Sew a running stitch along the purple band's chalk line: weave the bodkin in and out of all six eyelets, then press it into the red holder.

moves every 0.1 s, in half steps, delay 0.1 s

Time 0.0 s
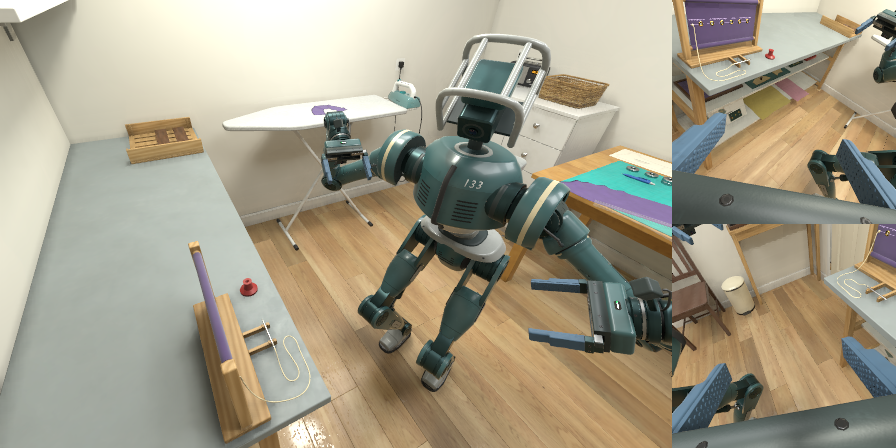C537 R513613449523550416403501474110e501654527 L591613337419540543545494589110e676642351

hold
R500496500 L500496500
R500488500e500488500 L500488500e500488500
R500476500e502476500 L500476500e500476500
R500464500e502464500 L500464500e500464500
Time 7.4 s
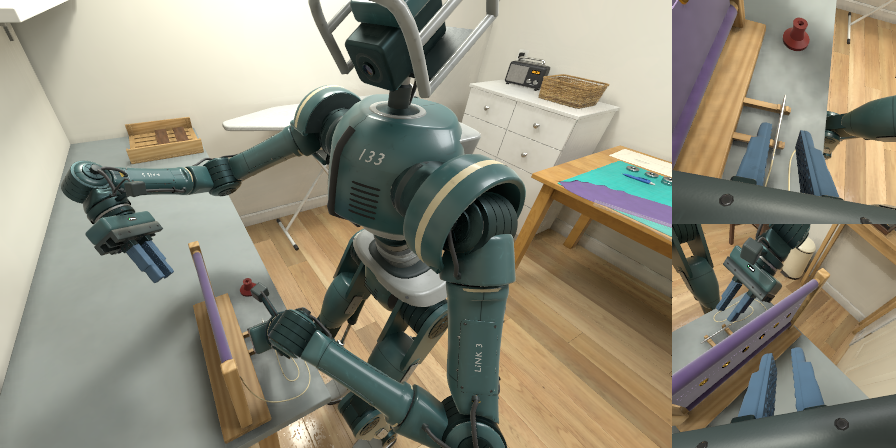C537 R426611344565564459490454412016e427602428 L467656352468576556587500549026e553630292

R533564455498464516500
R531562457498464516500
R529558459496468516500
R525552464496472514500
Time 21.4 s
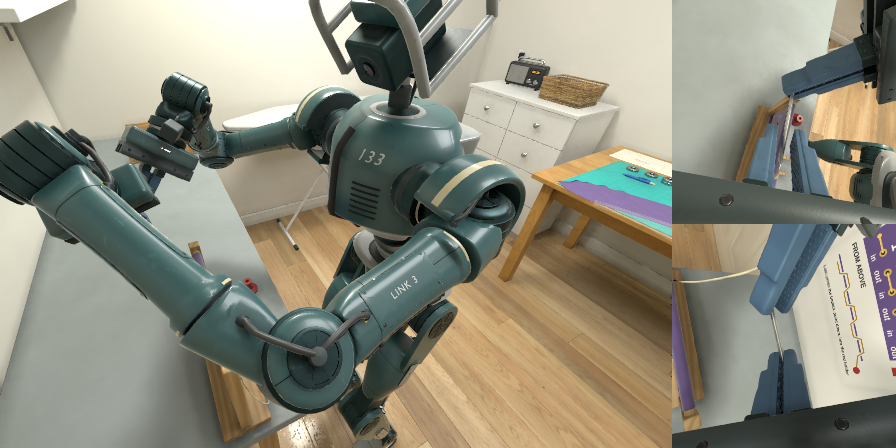C537 R417579353466571438435435462002e421589442 L424578343484578560581475553015e494571287

hold
hold
L500500500500500500485
hold
hold
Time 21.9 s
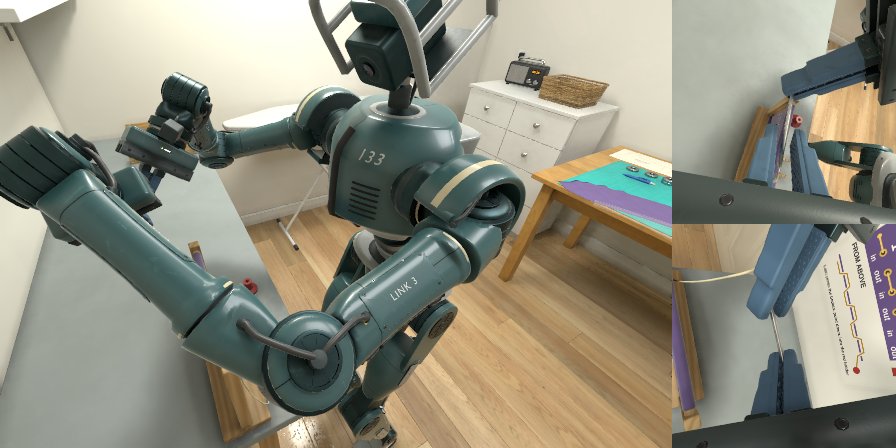C537 R417579353466571438435435462002e421589442 L423578343484578561581475553015e494572287

hold
R500500500498500500515
hold
hold
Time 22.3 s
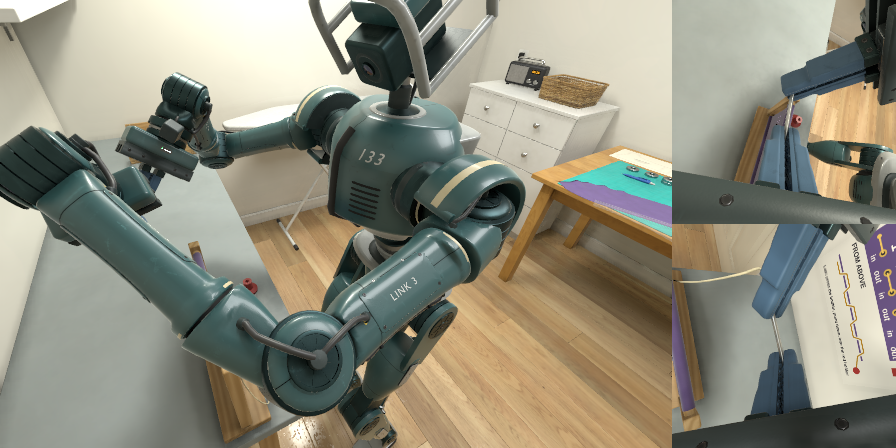C537 R417579353466571438435435462006e421589442 L423578343484578561581475553003e494572287

hold
hold
R500496504
R502492512 L500502500500500502500
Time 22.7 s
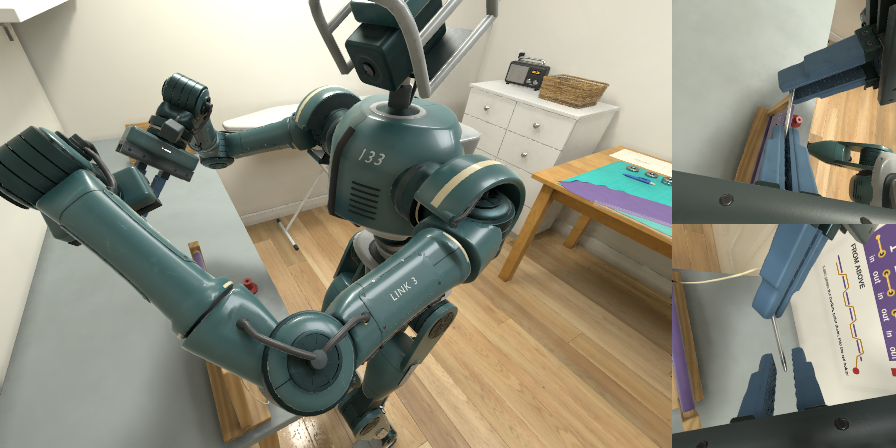C537 R417579353466570438435434462017e421590443 L423578343484578561581475553003e494572287

R504484522 L502508496500506504500
R507476530500502500500 L502514492500512508500
R511476534500504498500 L504524488500518512500
R515480532500508496500e496482518 L506534484500526516500
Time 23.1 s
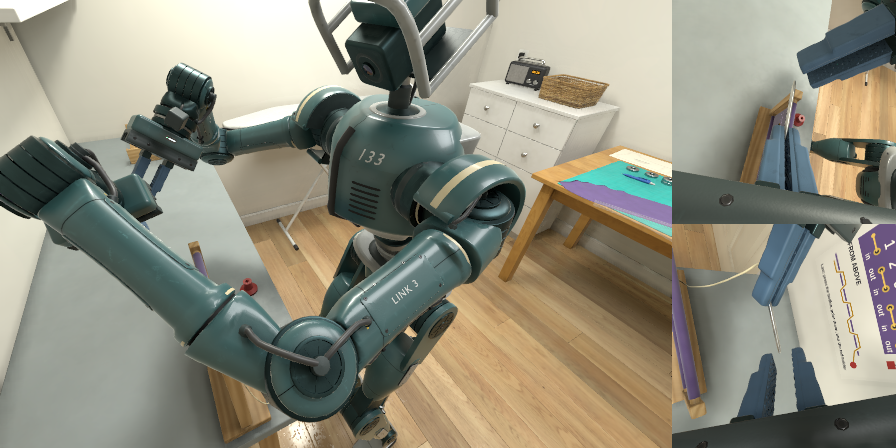C537 R418575358465570438434434463017e421588445 L424580342484577562585479549003e494574286

R520496522498516492500e496478518 L506540480500530520500
R524512512496524488500e496478516 L506544476498532520500
R528526500496530486500e494474508 L506544476498534522500
R530532493494534486500e494472498 L508544478500534522500
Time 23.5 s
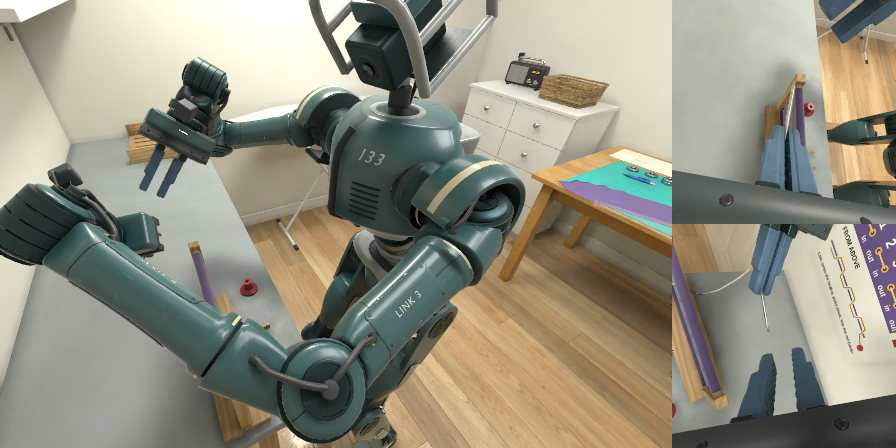C537 R422576362462571441426438474017e420584448 L425589338488575564596491528003e497580284

R532536489494536484500e494468488 L508544478500534520500
R534536489494536484500e492466484 L508542478498534520500
R534536491494536484500e494466474 L506544476498534522500
R532536493494536484500e494468474 L508544476500534522500
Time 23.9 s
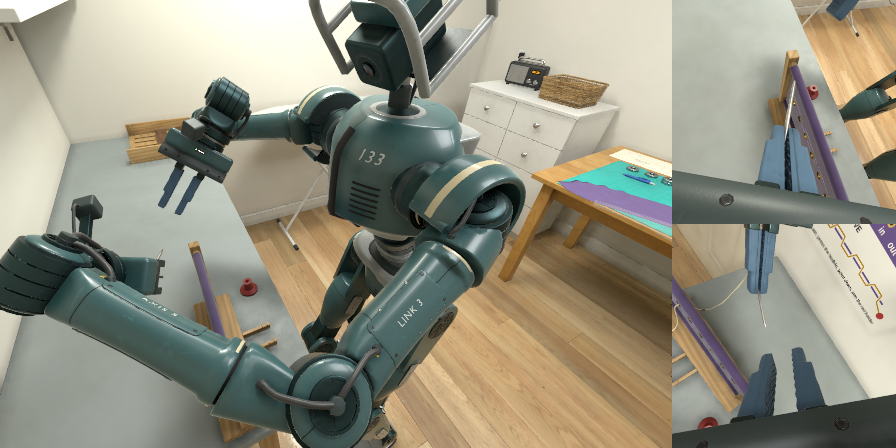C537 R429583360455573449416446497017e419577447 L427598333493574567600506503003e499585284

R534538491494536482500e497464464 L508542476500534522500
R534536491494536484500e497466460 L508542478500532522500
R534538491494538484500e497464456 L506544478498534522500
R534536491494538484500e499464456 L506546476498534522500
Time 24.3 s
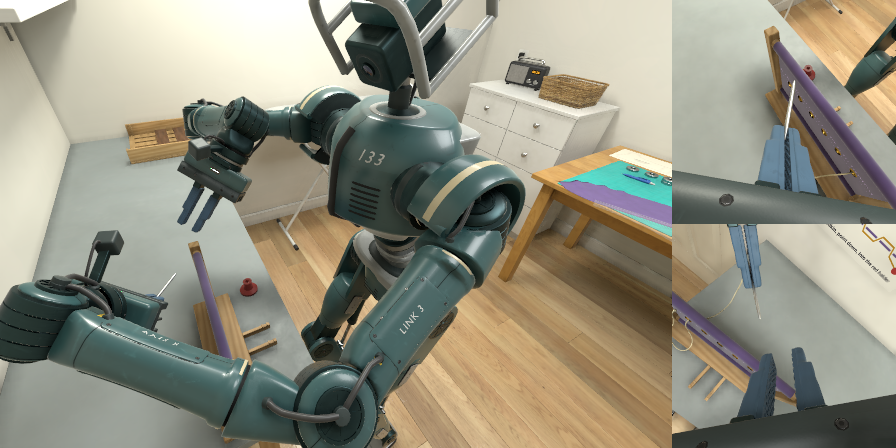C537 R436591359451577459413457523017e418570440 L428608328498573569595522479003e501589284

R534536491492536482500e503464458 L506544476500534522500
R536538491492534482500e507466456 L508544476500534520500
R536542487494534484500e507466452 L508544478498534520500
R538550481494534484500e513472440 L508544478498534522500
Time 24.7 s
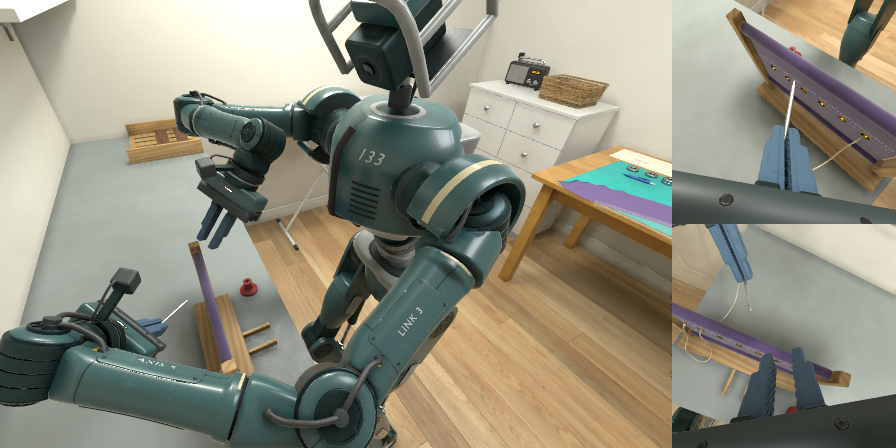C537 R443599357451581468418469547017e418562430 L430617323504573568582536456003e501592285

R538560471494532486500e515478434 L508546480500534522500
R539572463496530486500e519508424 L510548484500532522500
R541582455496528488500e521538420 L514552492498532522500
R543590451494526488500e525558422 L516552496498532522500
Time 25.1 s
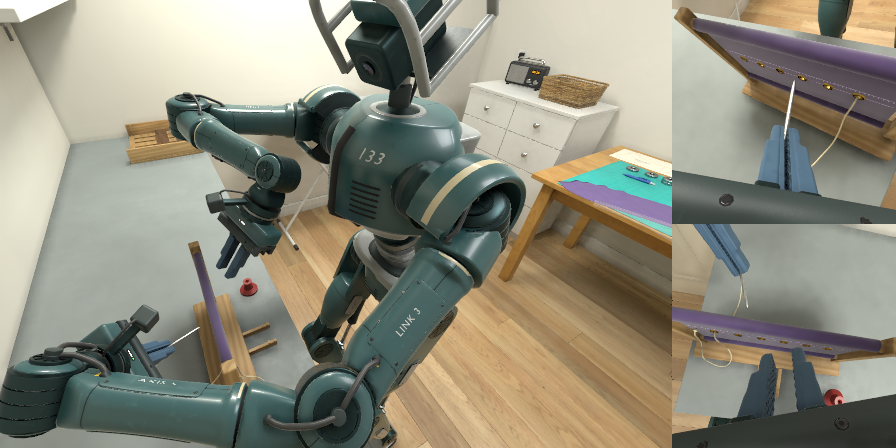C537 R451613351452585476429478567017e421559416 L432627319509574567562548438003e501595286

R539590451494524488500 L514548502500530518500
R533588453496520490500 L512538504500524514500
R519584462496516492500 L508526506498514510500
R505576470498510494500 L504514502500508506500
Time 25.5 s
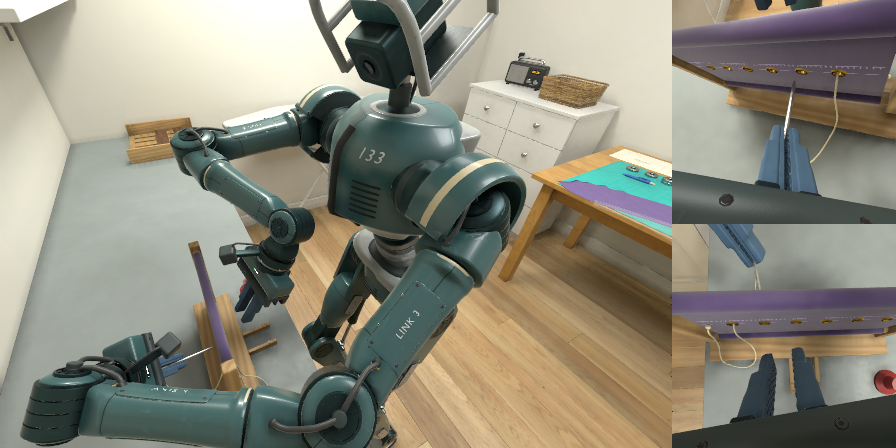C537 R459632341455587481439485578017e427572401 L435636320513575565543554428003e503598287

R496560482
R490544492498502500500
R492524496498500500500
R496512498
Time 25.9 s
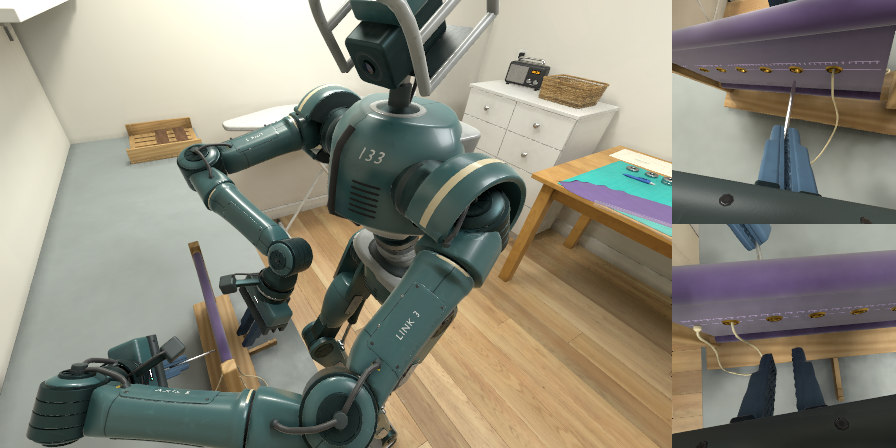C537 R458644337456588482442487581017e430580399 L435638320513575564540555427003e503599287

hold
R498500500
hold
hold
hold
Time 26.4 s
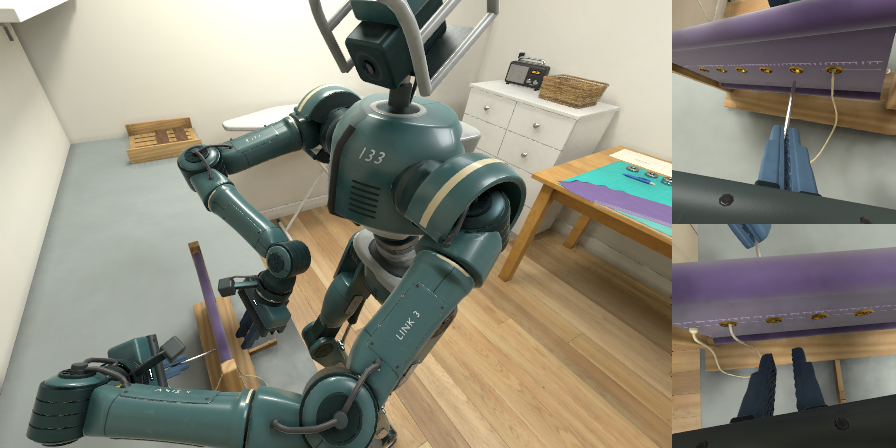C537 R458644337456588482442487581017e430581399 L435637320513575564540555427003e503599287

R496498498500500500497 L504502504
R494498494 L508502506
R488498490 L514504510
R486496488 L518504514
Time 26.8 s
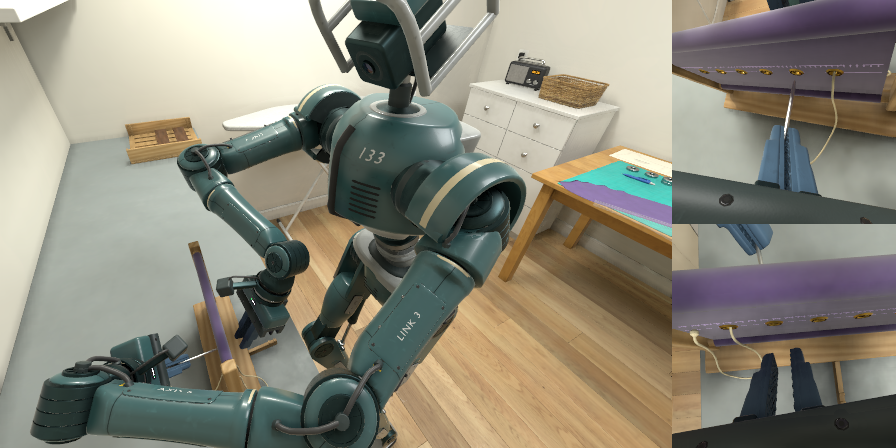C537 R457644336456588482442487581014e430580399 L436638321513575564540555427003e504599286

R486496490 L522506518
R488496492500500498500 L526506520
R492498494 L528508520
L526508520
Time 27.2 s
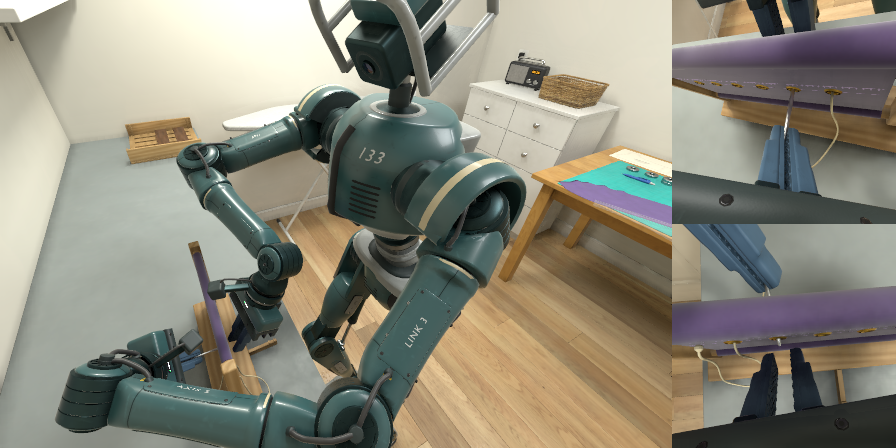C537 R454643334456588482442488580014e429580399 L440639324513576564540555427003e508602285

L524508518
L518504516
L512502510
hold
